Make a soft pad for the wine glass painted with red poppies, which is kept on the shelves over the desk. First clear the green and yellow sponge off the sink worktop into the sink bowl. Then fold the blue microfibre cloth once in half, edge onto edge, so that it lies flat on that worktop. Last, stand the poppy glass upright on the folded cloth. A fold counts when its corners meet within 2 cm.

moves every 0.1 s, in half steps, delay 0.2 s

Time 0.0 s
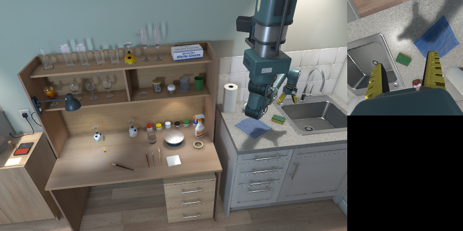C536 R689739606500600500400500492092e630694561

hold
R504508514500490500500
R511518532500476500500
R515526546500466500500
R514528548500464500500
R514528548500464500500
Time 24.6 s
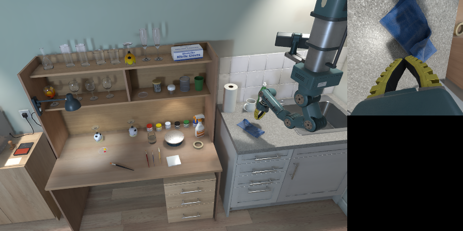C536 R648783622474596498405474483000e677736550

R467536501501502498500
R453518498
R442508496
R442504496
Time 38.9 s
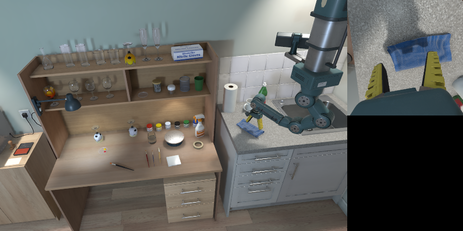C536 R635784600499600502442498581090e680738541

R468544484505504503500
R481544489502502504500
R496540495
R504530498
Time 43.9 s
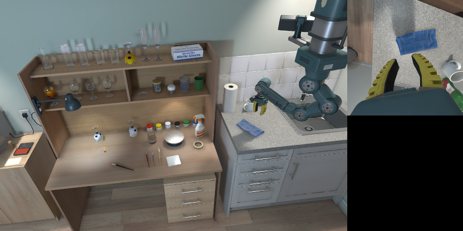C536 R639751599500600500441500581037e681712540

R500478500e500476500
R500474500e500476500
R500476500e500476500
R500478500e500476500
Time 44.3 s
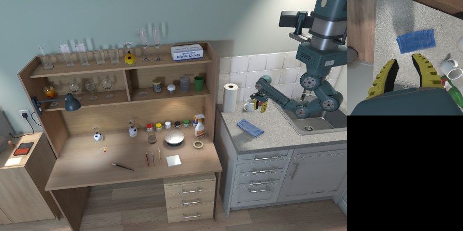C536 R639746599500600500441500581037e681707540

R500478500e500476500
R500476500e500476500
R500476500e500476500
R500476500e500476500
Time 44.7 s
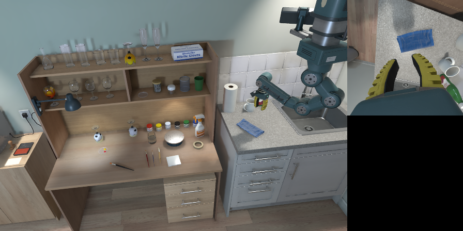C536 R639741599500600500441500581037e681702540

R500476500e500476500
R500476500e500476500
R500478500e500478500
R500480500e500480500
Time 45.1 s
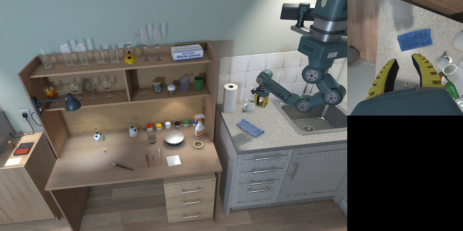C536 R639736599500600500441500581037e681697540

R500484500e503480499
Re503482499
Re503490499
hold
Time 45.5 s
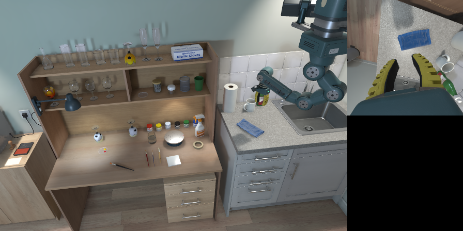C536 R639731599500600500441500581037e681692540

hold
hold
hold
R490496501501502505500
R470488503505508519500
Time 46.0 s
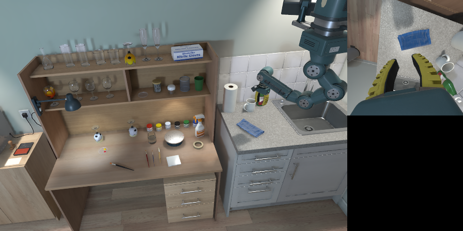C536 R639731599500600500441500581037e682691540

R443474506507518539500
R418452505506526557500
R401424502502530571500
R398394496498534582500
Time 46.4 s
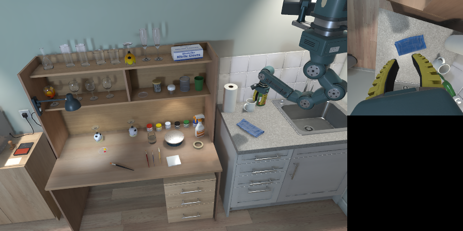C536 R633728600486599504447489584037e683691539

R405368488492534585500
R421354481485528584500
R440356479483522576500
R462378478483514560500
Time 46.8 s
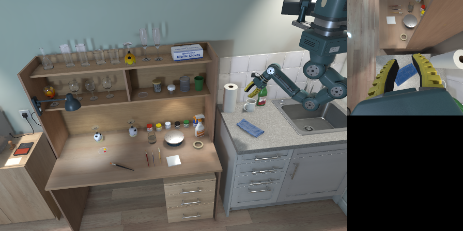C536 R612708599437577512481470594037e688690534

R478414482487508541500
R489454491493504524500
hold
R500498500
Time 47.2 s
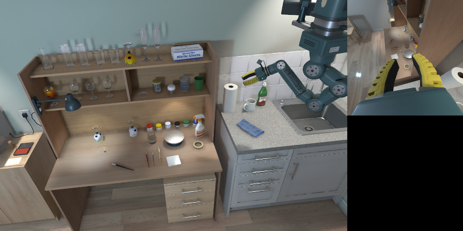C536 R603682595412545514505478597037e692690530

Re493510505
hold
B500501500
B501503500
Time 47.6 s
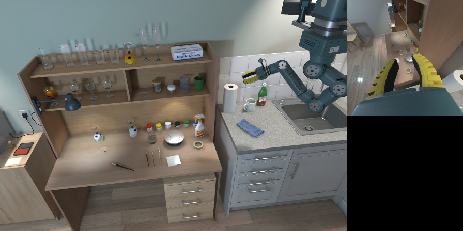C536 R603680594410541514506479598037e692690529

B502506499
B502510498
B502514498
B502518498
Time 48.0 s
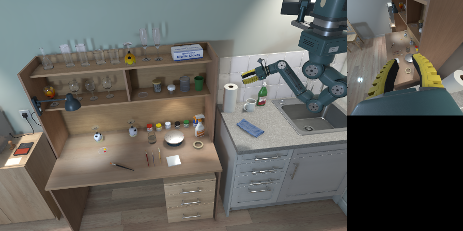C536 R601680595410541514506479598037e690691529

B503521497
B504524497
B504527496
B504531496
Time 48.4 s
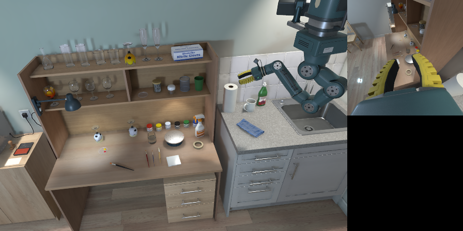C536 R595680594410541515507479598037e683691529

B505534495
B506537495
B506540495
B505543494
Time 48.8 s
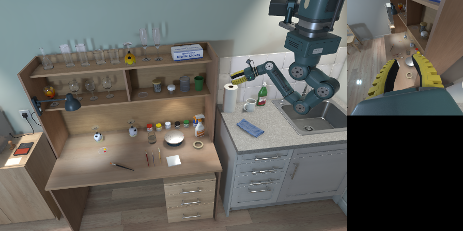C536 R584680594410541516508479598037e670691527

B506546494
B507549493
B506552493
B506554493
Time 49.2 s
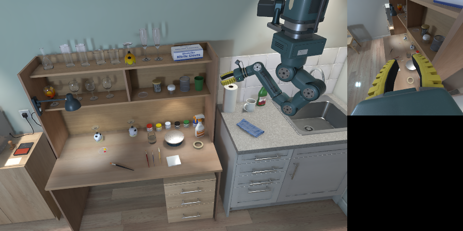C536 R565680594411541518510479597037e651691525

B506557492
B506559492
B506562492
B506564491
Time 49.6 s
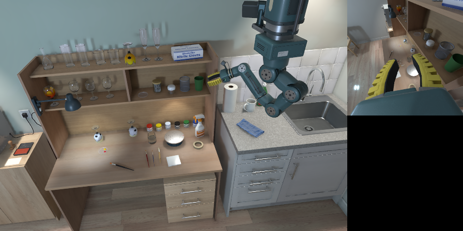C536 R546680594411541519511479597037e627691523

B506566491
B505567491
B505569491
B505571490
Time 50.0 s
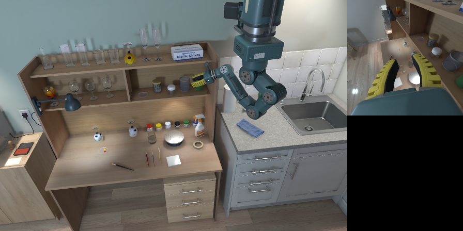C536 R520680593412541522514479597037e600691520

B504572490
B503573490
B503574490
B503575490
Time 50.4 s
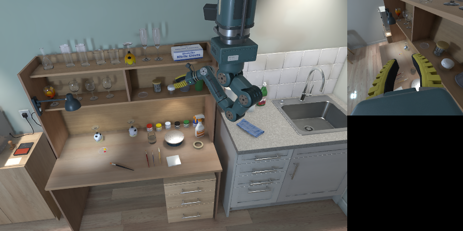C536 R492680592412541524517479596037e569691517

B502576490
B502577490
B501577490
B500577490
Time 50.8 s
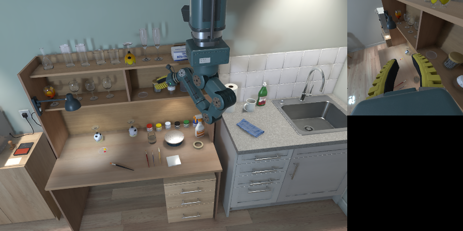C536 R461680592413541527520479596037e536691514

B500577490
B500577490
B499577490
B498576489
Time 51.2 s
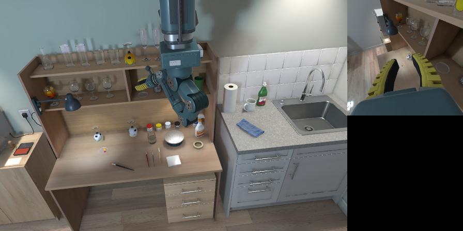C536 R426680591414541530523479595037e503691511

B497575489
B497574490
B496573491
B496572491
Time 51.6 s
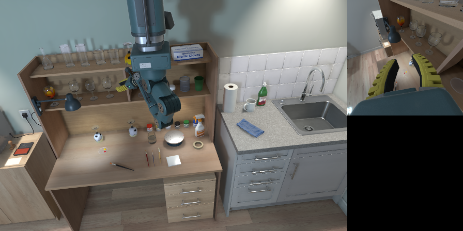C536 R396680590415541532526479594037e469691508

B496571490
B495569490
B494567491
B494566492
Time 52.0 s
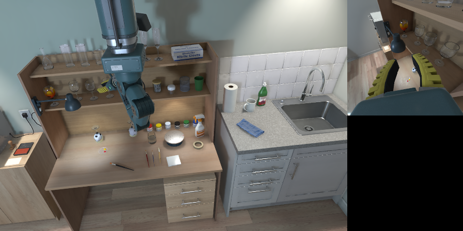C536 R366680589416541535529479594037e438691505

B494564492
B494561491
B494559491
B494557492
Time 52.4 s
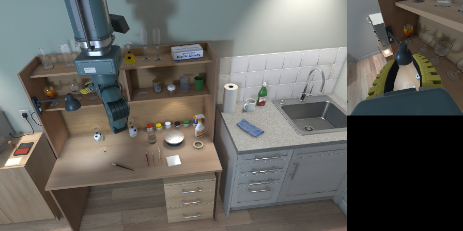C536 R343680588417541537531479593037e409691502

B494554493
B494551493
B493549494
B493546494
